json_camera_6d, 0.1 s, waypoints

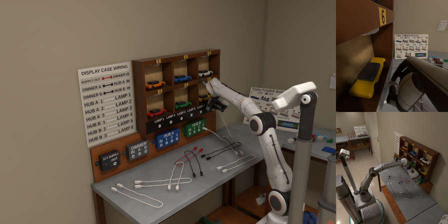R 286 -12 1963, -31 68 67, 80 -19 56, 4, tips 21 50 153, 25 87 158, 9 64 89, -15 62 79, -32 60 72. Base. Camera 835, -4 -95 -31
{"arm": {"position": [0.286, -0.012, 1.963], "rotation": [-0.508, -0.709, 0.489, 0.805, -0.188, 0.563], "gripper": 0.004, "thumb": [0.021, 0.050, 0.153], "index": [0.025, 0.087, 0.158], "middle": [0.009, 0.064, 0.089], "ring": [-0.015, 0.062, 0.079], "little": [-0.032, 0.060, 0.072]}, "base": [0.000, 0.000, 0.000]}

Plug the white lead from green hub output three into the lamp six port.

{"arm": {"position": [0.287, -0.013, 1.963], "rotation": [-0.514, -0.706, 0.488, 0.804, -0.196, 0.562], "gripper": 0.004, "thumb": [0.021, 0.050, 0.153], "index": [0.025, 0.086, 0.158], "middle": [0.009, 0.064, 0.089], "ring": [-0.015, 0.062, 0.078], "little": [-0.032, 0.060, 0.073]}, "base": [0.000, 0.000, -0.001]}
